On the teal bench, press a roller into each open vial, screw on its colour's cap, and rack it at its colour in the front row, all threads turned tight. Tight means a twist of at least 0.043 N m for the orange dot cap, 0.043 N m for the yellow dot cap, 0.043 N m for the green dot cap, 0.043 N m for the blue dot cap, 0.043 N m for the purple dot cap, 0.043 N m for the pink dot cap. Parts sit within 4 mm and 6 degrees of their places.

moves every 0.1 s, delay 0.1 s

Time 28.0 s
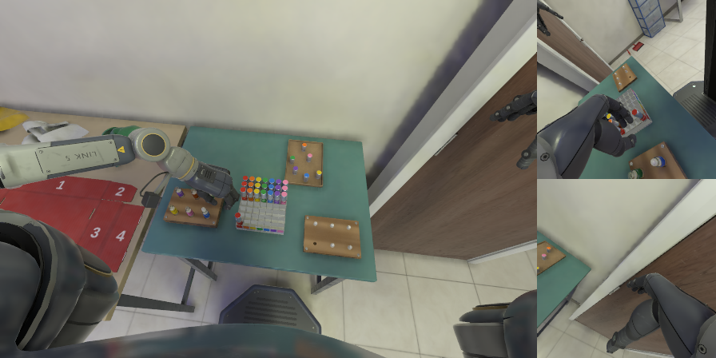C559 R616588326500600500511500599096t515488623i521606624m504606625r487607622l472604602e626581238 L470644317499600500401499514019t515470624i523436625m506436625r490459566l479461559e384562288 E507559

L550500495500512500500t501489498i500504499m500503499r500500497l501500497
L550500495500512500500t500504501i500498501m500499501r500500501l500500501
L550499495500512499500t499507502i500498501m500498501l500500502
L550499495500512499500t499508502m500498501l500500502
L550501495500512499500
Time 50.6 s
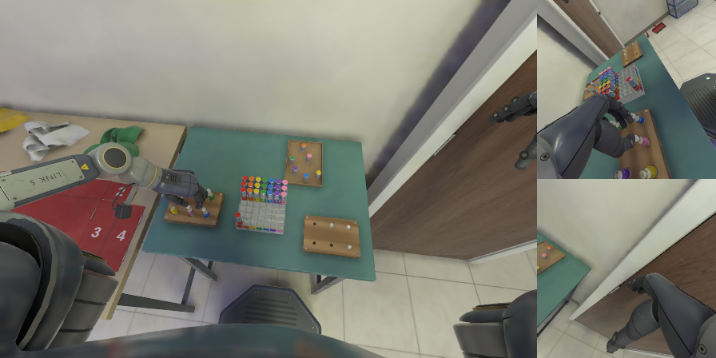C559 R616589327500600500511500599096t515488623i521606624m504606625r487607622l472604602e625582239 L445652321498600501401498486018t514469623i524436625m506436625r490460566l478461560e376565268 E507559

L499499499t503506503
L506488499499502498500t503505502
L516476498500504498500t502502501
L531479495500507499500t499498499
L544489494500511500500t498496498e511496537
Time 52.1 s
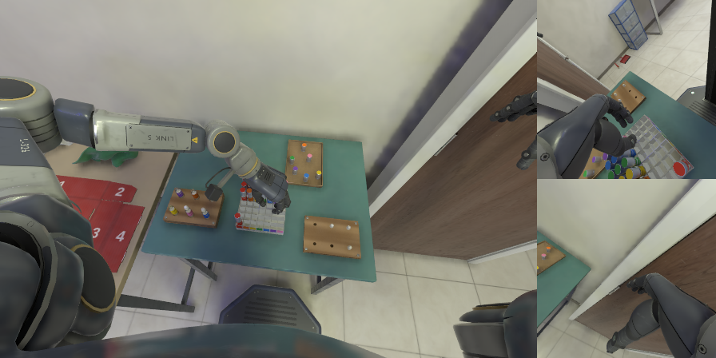C559 R616588326500600500511500599096t515488623i521606624m504606625r487607622l472604602e625581238 L500644315499600500406499533020t515471624i524436625m506436625r490460566l478461560e409564314 E507559

L551500494501513500500e552513519
L551502494501513499500e553513514
L549511495500512499500
L546521495500511499500
L541528495500511499500
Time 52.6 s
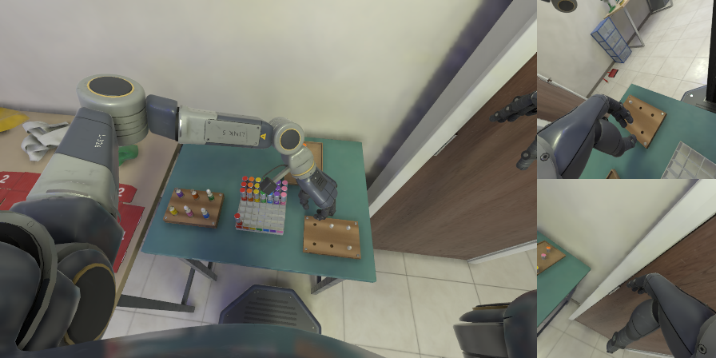C559 R616588326500600500511500599096t515488623i521606624m504606625r487607622l472604602e625581237 L531646313499600500418499557020t515471624i524436625m506436625r490460566l478461560e439572324 E507559

L535532496501510499500
L523528497501506500500
L510521498
L502511500
hold
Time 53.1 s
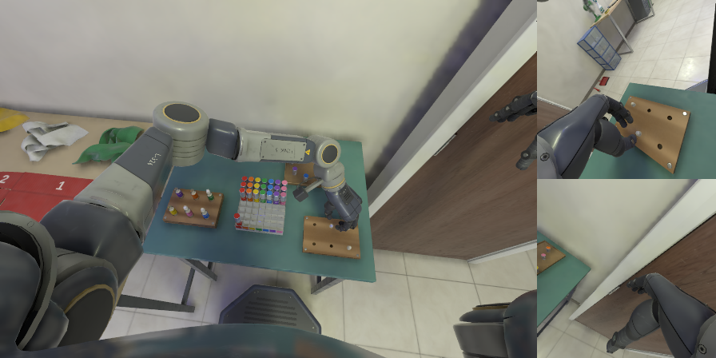C559 R616588326500600500511500599096t515488623i521606624m504606625r487607622l472604602e625581237 L547660311499600500427499568020t515471624i524436625m506436625r490460566l478461560e459583321 E507559

L498499500500500499500
hold
hold
L499506499
L499512499
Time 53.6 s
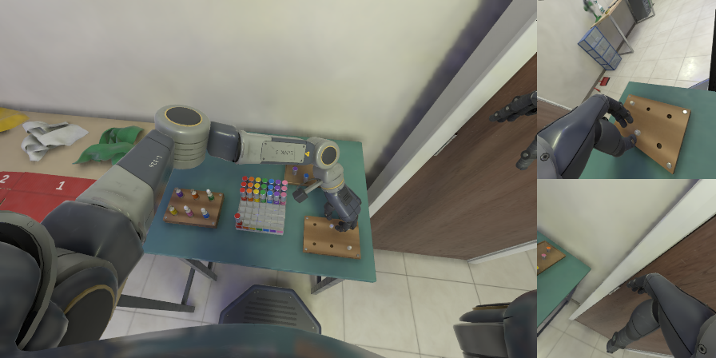C559 R616588326500600500511500599096t515488623i521606624m504606625r487607622l472604602e625581237 L547662312500600500427500568020t515471624i524436625m506436625r490460566l478461560e460583321 E507559

L499514498
L499513498
L499509499
L499504499t500497500i500504500m500504500
L499502499t500496500m500505500
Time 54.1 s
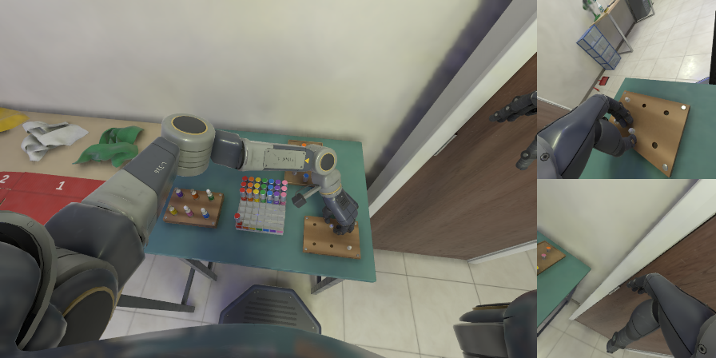C559 R616588326500600500511500599096t515488623i521606624m504606625r487607622l472604602e625581237 L548669312500600500427500568020t515471624i524436625m506436625r490460566l478461560e461587319 E507559

Lt500496500i500505500m500505500
Lt500496500i500505500m500505500
Lt500496500i500505500m500505500
Lt500495500i500505500m500505500
Lt500495500i500505500m500505500
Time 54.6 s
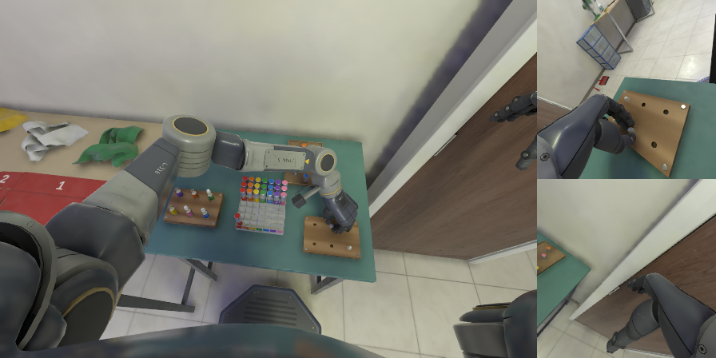C559 R616588326500600500511500599096t515488623i521606624m504606625r487607622l472604602e625581237 L548669312500600500427500568008t515466625i524443625m506443625r490460566l478461560e461588319 E507559

L499499499t500494500i500505500m500505500
L498492499t500495498i499501499m500501499
L495483499500499499500t500491496i499502498m500503497r500500498l501500498
L484473502500497497500t501487495i498504497m499505496r500500497
L471466505500494496500t501489496l501500497
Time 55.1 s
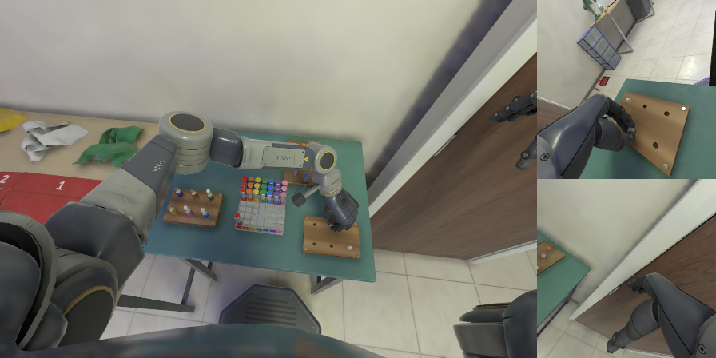C559 R616588326500600500511500599096t515488623i521606624m504606625r487607622l472604602e625581237 L547666312500600500426500568003t515464624i524445625m506446625r490460566l479461560e459585320 E507559

L461465508500492495500i498506498r500500497
L457466508500491494500i499506498m500505498r500500497l500500497
L455469508500490494500
L453473508499490493500t500491497r500500497l500500498
L451482509499490493500l500499498
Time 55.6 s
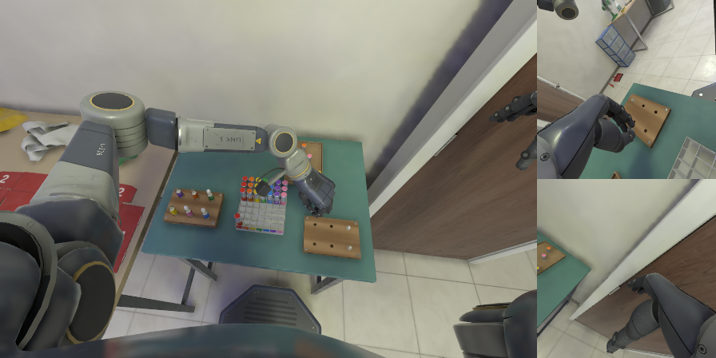C559 R616588326500600500511500599096t515488623i521606624m504606625r487607622l472604602e625581237 L528648316510599502417507556002t516462624i524445625m506447625r490460561l479460555e430576321 E507559

L448491509499489493500r500499497l500499498e439509466
L446497510498489492500
L446500510497489492500r499499498l500499498
L446501510497489493500
L446500510497488493500
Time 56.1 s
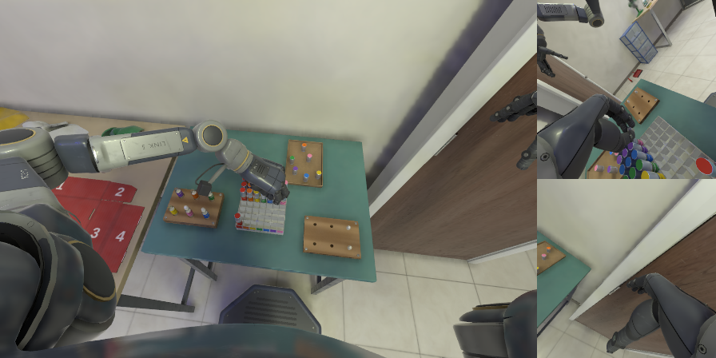C559 R616588326500600500511500599096t515488623i521606624m504606625r487607622l472604602e625581237 L501642321524597503410522538002t515463624i524446625m506447625r490459558l479459553e398580301 E507559

L446500511497488492500r500499499l500499499
L447501511497489492500
L447501511497490493500e486513456
L446500511496490493500
L446501510495489492500
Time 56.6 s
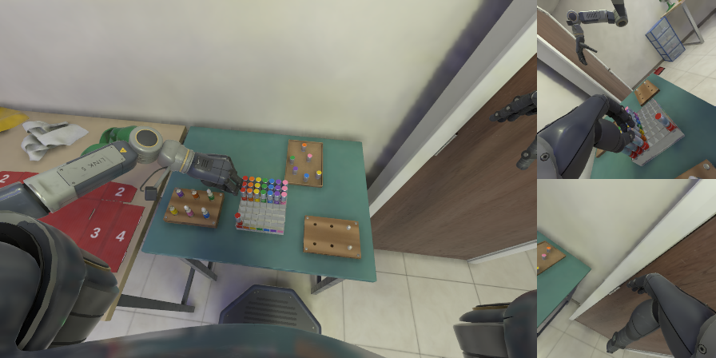C559 R616588326500600500511500599096t515488623i521606624m504606625r487607622l472604602e625581238 L472642327538592504409537516002t515463624i524446625m506447625r490458556l478458551e384587274 E507559

L447502510495489492500
L449508510495490493500
L453514509496491493500
L467517506497494495500
L482516503498497498500
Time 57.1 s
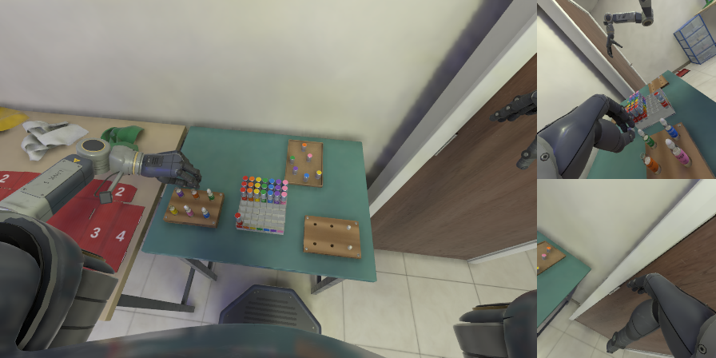C559 R616588326500600500511500599096t515488623i521606624m504606625r487607622l472604602e626581238 L444645333551586505414551495002t515463624i524446625m506447625r490458556l478458551e383592261 E507559

L493509501
L499502499500500500500
hold
L500500499
hold
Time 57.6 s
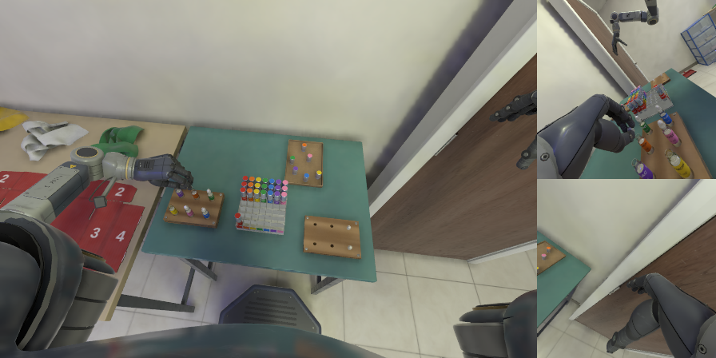C559 R616588326500600500511500599096t515488623i521606624m504606625r487607622l472604602e625581238 L440650334553585505416553492002t515463624i524446625m506447625r490458556l478458551e384594262 E507559

hold
L500504499
L500507499
L499507499
L498505499
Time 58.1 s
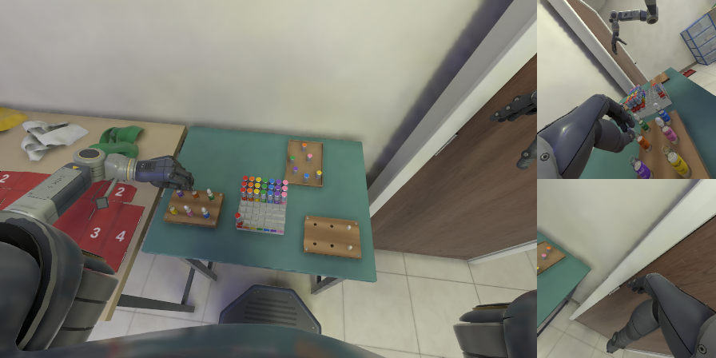C559 R616588326500600500511500599096t515488623i521606624m504606625r487607622l472604602e625581238 L440652334553585505416553492002t515463624i524446625m506447625r490458556l478458551e385594262 E507559

L498503499
L498501499
L498500499500500501500
L499499499500500503500
L501499499499500509500
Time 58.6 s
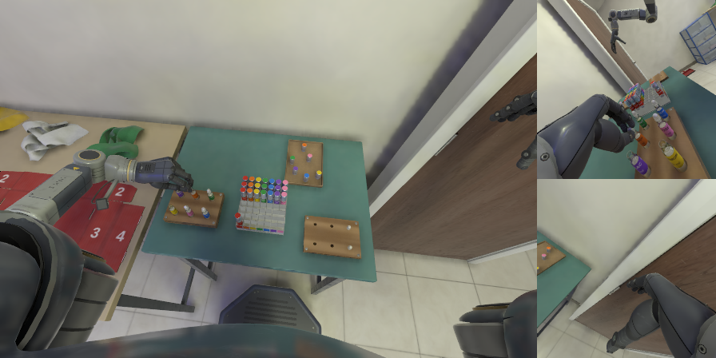C559 R616588326500600500511500599096t515488623i521606624m504606625r487607622l472604602e626581238 L439653334552585505415552492002t515463624i524446625m506447625r490458556l478458551e385595263 E507559

L503499499499500515500
L505498499499500518500
L506498499498500518500
L506499500498500518500
L507499500499500518500
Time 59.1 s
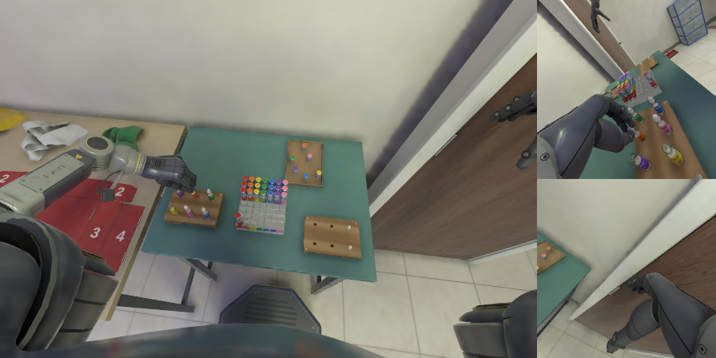C559 R616588326500600500511500599096t515488623i521606624m504606625r487607622l472604602e625581238 L440653334525597502404525491001t515462624i524445625m506447625r490458556l478458551e381585265 E507559

L507500500499500517500
L506501499499500516500e501477521
L504500499500500510500e501485513
Le501496505
hold
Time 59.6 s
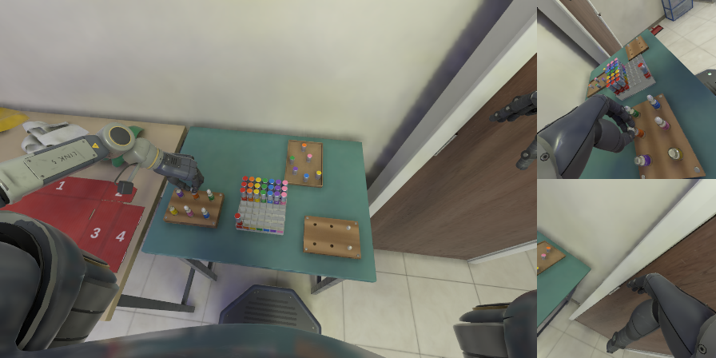C559 R616588326500600500511500599096t515488623i521606624m504606625r487607622l472604602e625581238 L442654334500600500400500491001t515462624i524446625m506447625r490458556l478458551e379572274 E507559

hold
hold
hold
L500501499
hold
hold
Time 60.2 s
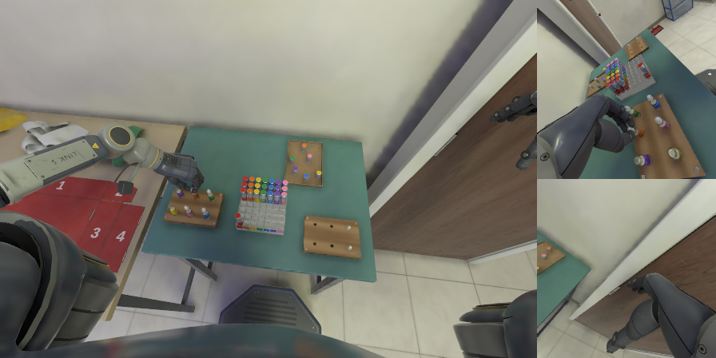C559 R616588326500600500511500599096t515488623i521606624m504606625r487607622l472604602e625582238 L442654334500600501400500491001t515462624i524446625m506447625r490458556l478458551e379572274 E507559

Lt500494498i499505498m500503498r500499500
Lt500498499i499502499m500501499
Lt500501500i500499500m500499500r500501500
L500500498t500501500i500497500m500498500r500501500
Lt500503500i500496500m500496500
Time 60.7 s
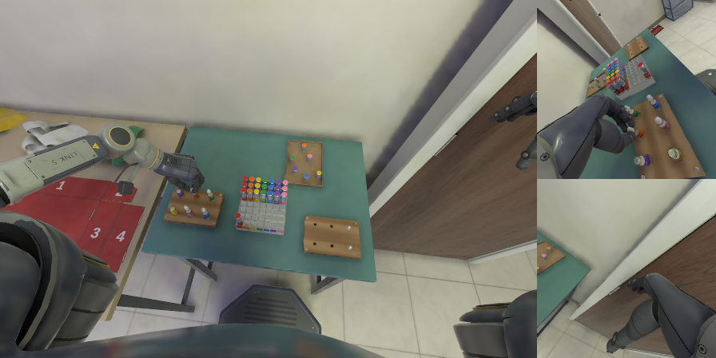C559 R616588326500600500511500599096t515488623i521606624m504606625r487607622l472604602e625582238 L442654334500600501400500491004t515464624i524445625m506446625r490458556l478458551e379572274 E507559

Lt500504500i500495500m500495500
Lt500507500i500492500m500490501r500500503l501502502
Lt500504501r500501503l500501503
Lt500502500r500501507l501502505
Lm500499500l500501503
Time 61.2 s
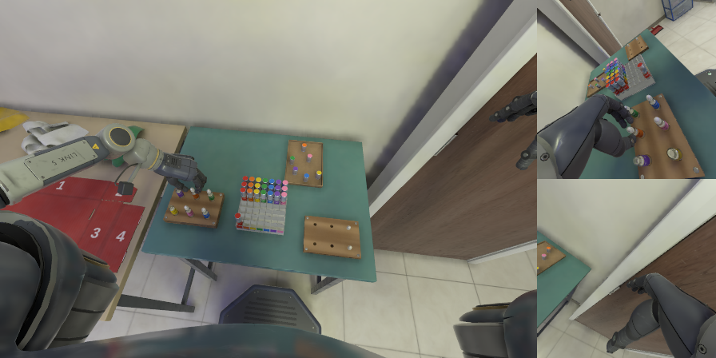C559 R616588326500600500511500599096t515488623i521606624m504606625r487607622l472604602e625582238 L442654334500600501400500491020t515471624i524436625m506436625r490459559l478459553e379572274 E507559

Ll501502503
Lr500500502l501501503
L500498500r500500502
L500495500r500500502l500500502
L500492499
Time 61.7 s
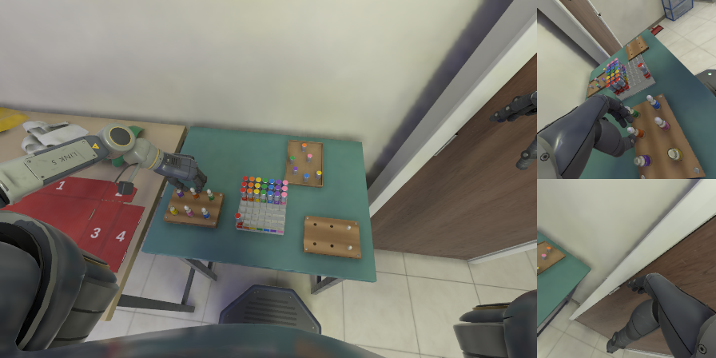C559 R616588326500600500511500599096t515488623i521606624m504606625r487607622l472604602e625581238 L442654334500600501400500491020t515470624i524435625m506436625r490460564l479461558e379572274 E507559

L501490499l500500501
L504491499
L508494499
L511498500
L509501500
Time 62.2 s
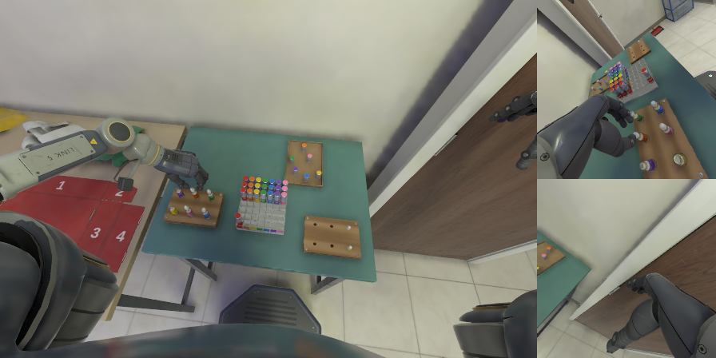C559 R616588326500600500511500599096t515488623i521606624m504606625r487607622l472604602e625582238 L445650334500600501400500491020t515470624i524435625m506436625r490460566l479461559e379569275 E507559

L505503500
L501506499
L500508499
L499511498t500501501
L499515499t500502501
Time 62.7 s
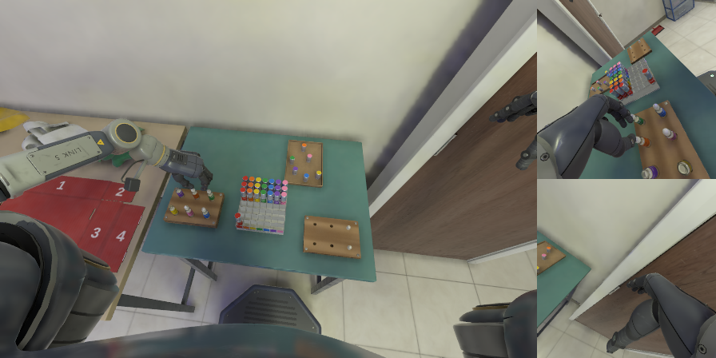C559 R616588326500600500511500599096t515488623i521606624m504606625r487607622l472604602e625582238 L447651335500600501400500490018t515469623i524435625m506436625r490460566l479461559e380570277 E507559

L499516499
L499517499t500504502
L498517499499500499500t501504502
hold
Lt501505503
